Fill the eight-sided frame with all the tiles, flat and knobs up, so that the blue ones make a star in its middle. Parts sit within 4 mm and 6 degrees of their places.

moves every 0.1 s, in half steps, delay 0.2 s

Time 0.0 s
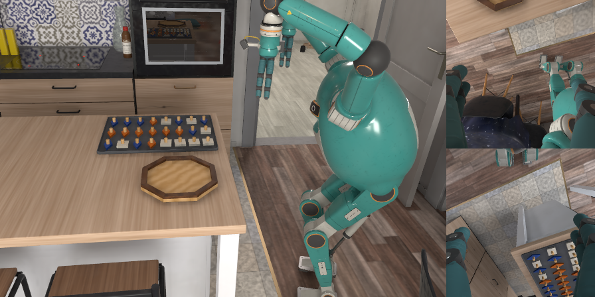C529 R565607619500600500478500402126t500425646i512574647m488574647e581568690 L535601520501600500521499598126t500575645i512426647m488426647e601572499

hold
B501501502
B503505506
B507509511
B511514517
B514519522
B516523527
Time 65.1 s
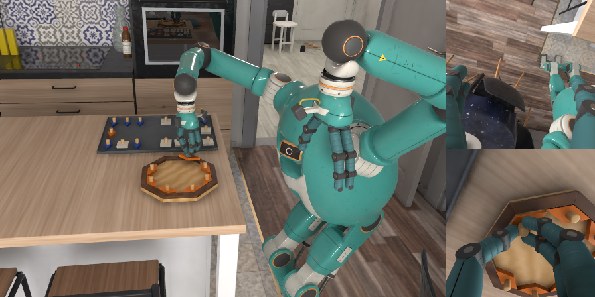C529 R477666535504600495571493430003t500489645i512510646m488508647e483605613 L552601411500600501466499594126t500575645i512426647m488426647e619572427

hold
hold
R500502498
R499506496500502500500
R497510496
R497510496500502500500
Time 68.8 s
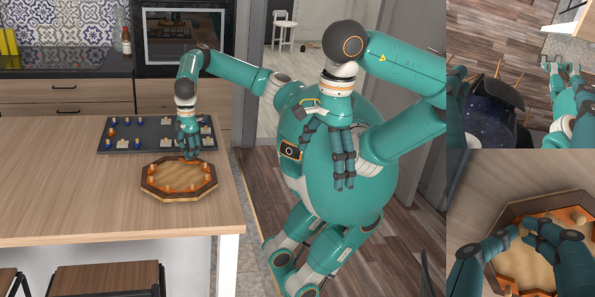C529 R477671535504600494570493429003t500489645i512510646m488508647e482606613 L552601410500600501466499594126t500575645i512426647m488426647e619572427

R500502500t500501500i500499500m500499500
Rt500498500i500502500m500502500
R500500500t500497500i500503500m500503500
R500488500t500496500i500505500m500505500
R500474500t500492500i500509500m500511500
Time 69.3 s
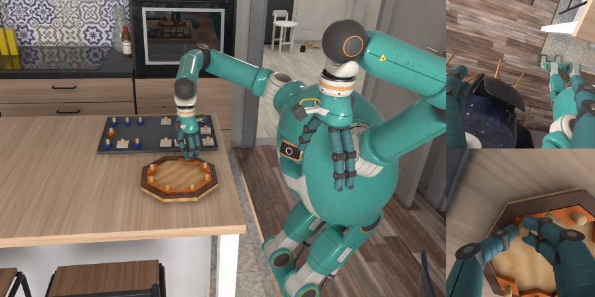C529 R477671535504600494570493429006t500488646i512511647m488510647e482606613 L552601411500600501466499594126t500575645i512426647m488426647e619572427

R500462502i500506500m500509499
R504458509502502500500i500504500m500506499
R512468528502506500500
R518484549500512500500
R524492571500516500500
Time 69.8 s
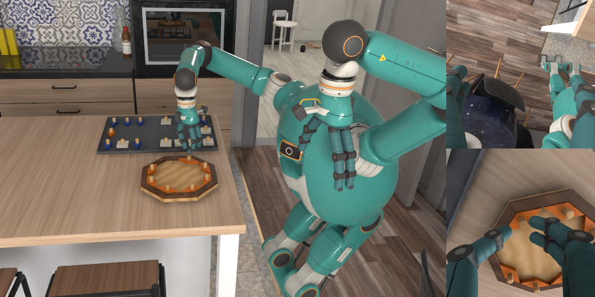C529 R478662538504600495568494427022t500480646i512519647m488519646e484603616 L552601410500600501466499594126t500575645i512426647m488426647e619572427

R531498584502520500500
R533500587502520500500m500499500
R533502587502520500500
R533506583502520500500
R530512578502520500500
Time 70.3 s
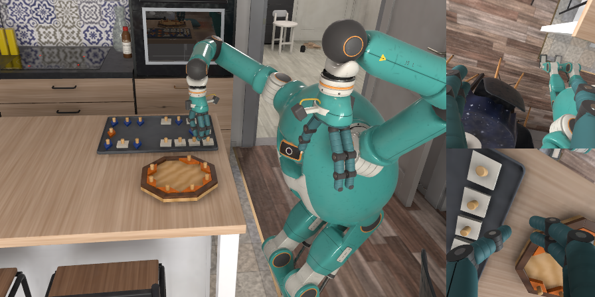C529 R486661560503600495554494416022t500480646i512519647m488519646e497603637 L552601411500600501466499594126t500575645i512426647m488426647e619572427

R524518562502516498500
R517520546502510498500
R509518527500506500500
R505514513
R501508506
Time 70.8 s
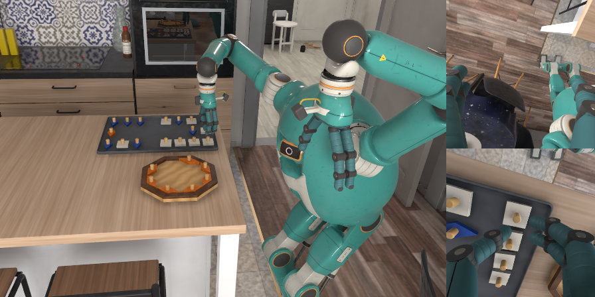C529 R492665575502600495543494410022t500480646i512519647m488519646e511605651 L552601411500600501466499594126t500575645i512426647m488426647e619572427

hold
hold
hold
R500510500t500506500i500495500m500496500
R500520500502502500500
R500524498t500506500i500495500m500496500
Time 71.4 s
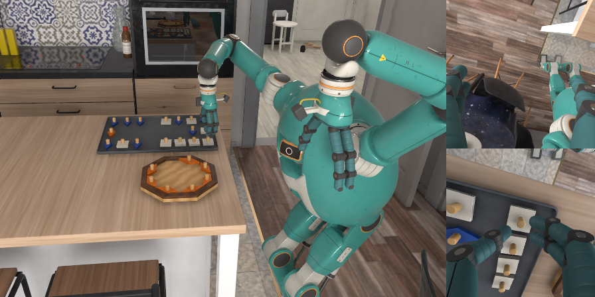C529 R492667576502600495542494410020t500481646i512518647m488518646e512605651 L552601411500600501466499594126t500575645i512426647m488426647e619572427

R500522498t500506500i500495500m500495500
R500516500t500506500i500495500
R500510500t500506500i500495500m500495500
R500506500t500506500i500495500m500495500
Rt500502499i500498500m500499500
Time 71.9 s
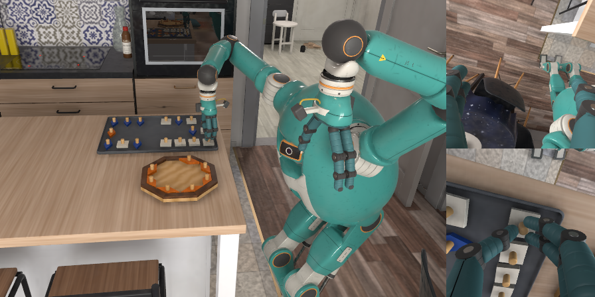C529 R492672576503600496542495409005t500490646i512511647m488512647e511606651 L552601411500600501466499594126t500575645i512426647m488426647e619572427

Rt500502498i500499499m500499499
hold
R500498500
R500484500
R500468500
R497454496500498500500
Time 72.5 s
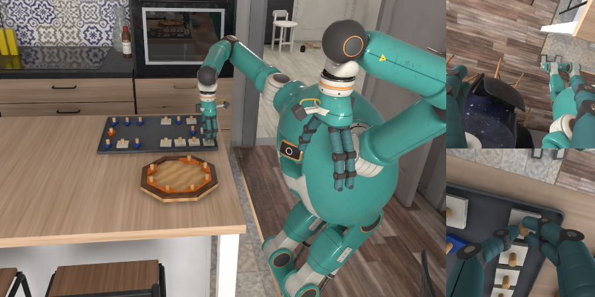C529 R492672576503600496542495409004t500490645i512510647m488512647e511606651 L552601411500600501466499594126t500575645i512426647m488426647e619572427

R493448487500494500500
R481460465500488500500e467486468
R466478441500482500500
R452490422500474500500
R445496409500470500500
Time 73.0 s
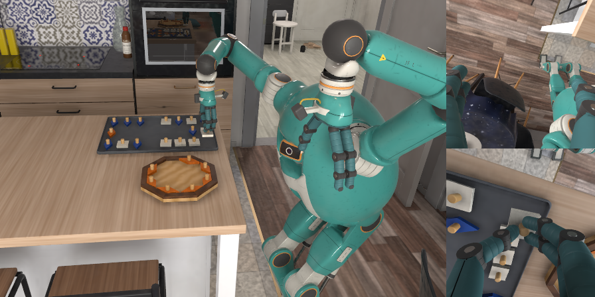C529 R489661571503600496548495412004t500490645i512510647m488512646e504603644 L553601411500600501466499594126t500575645i512426647m488426647e619572427

R445500405500470500500
R445500407500468500500
R445500407498468500500e451500408
R445500405498470502500
R445500405498470502500
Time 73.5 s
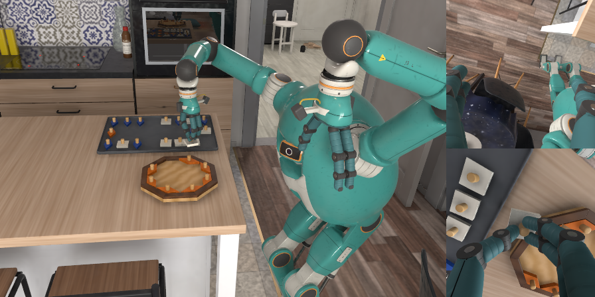C529 R474660546505600497571495430004t500490645i512510647m488512646e486603618 L552601411500600501466500594126t500575645i512426647m488426647e619572427

R445502407498470500500
R448502410498470500500
R451504416498472502500
R460506432500478502500e494506420
R470508451500484502500
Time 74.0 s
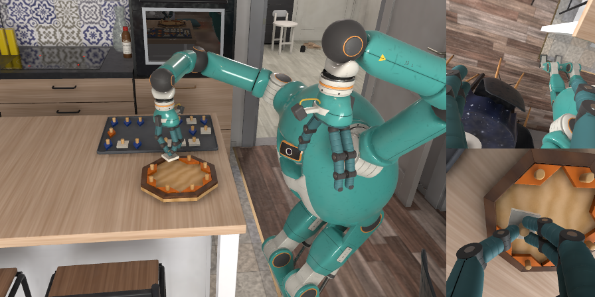C529 R459661520505600498588494453004t500490645i512510647m488512646e478607590 L552601411500600501466500594126t500575645i512426647m488426647e619572427

R482506469498490502500
R491504485
R495502497498498500500
R498500500
R500500500
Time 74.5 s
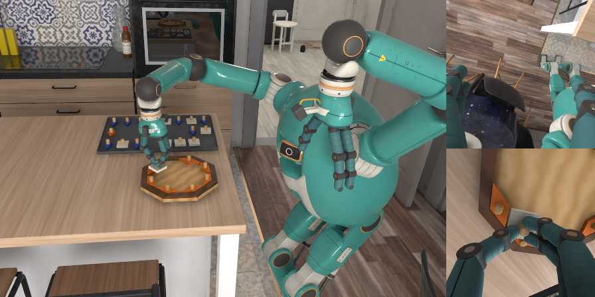C529 R453662510505600499593495463004t500490645i512510647m488512646e478608581 L552601411500600501466499594126t500575645i512426647m488426647e619572427

hold
hold
R500508500500500498500
R498516500499498496500
R498522500499498496500
R500522500499500496500
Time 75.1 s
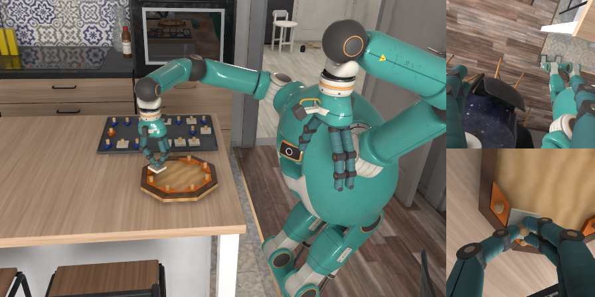C529 R453664510506600498593494464004t500490645i512510647m488512646e478609581 L552601411500600501466499594126t500575645i512426647m488426647e619572427

R500520500
R500516500
R498514498
R494510499
R494508499
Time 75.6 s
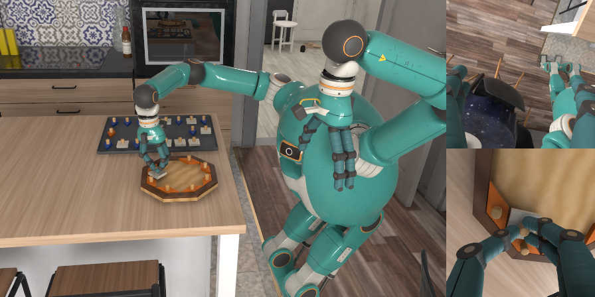C529 R453669510508600498593492464004t500490645i512510647m488512646e477612581 L552601411500600501466499594126t500575645i512426647m488426647e619572427

R498506500
R500504500
hold
hold
hold
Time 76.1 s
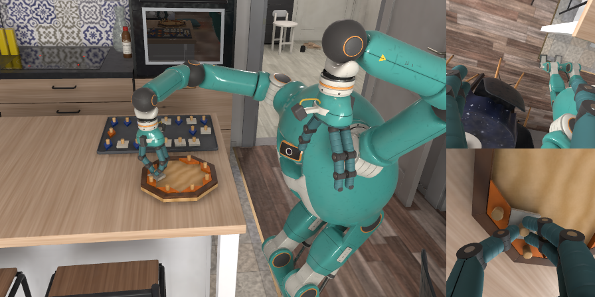C529 R452670510508600498593492464004t500490645i512510647m488512646e477613580 L552601411500600501466499594126t500575645i512426647m488426647e619572427

R500502500t500501500m500499500
Rt500499500i500501500m500501500
R500500500t500498500i500503500m500503500
R500488500t500496500i500504500m500504500
R500474500t500495500i500505500m500505500
R503462504t500492500i500507500m500506500
R506460511m500504500e504476509
R512468532500502500500m500502500e503476534
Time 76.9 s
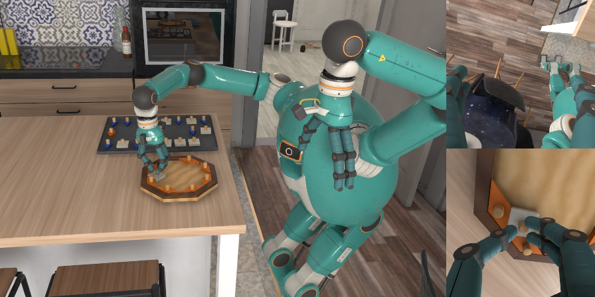C529 R452667510508600498593492464013t500485646i512515647m488516647e477611581 L552601410500600501466499594126t500575645i512426647m488426647e619572427

R521482557502506500500e503482565
R532490579500510502500e508482590
R538500592500512502500
R540502598500512500500
R540500598500510500500
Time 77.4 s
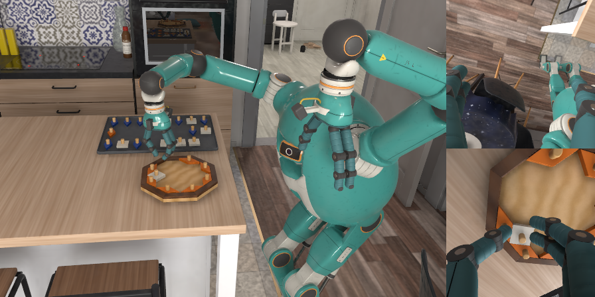C529 R458661524506600497591493459022t500480646i512519647m488519647e479606600 L552601411500600501466499594126t500575645i512426647m488426647e619572427

R540500600502510500500
R540500600502512500500
R540500598502512500500
R540502598502510500500e558492588
R540500598500510500500
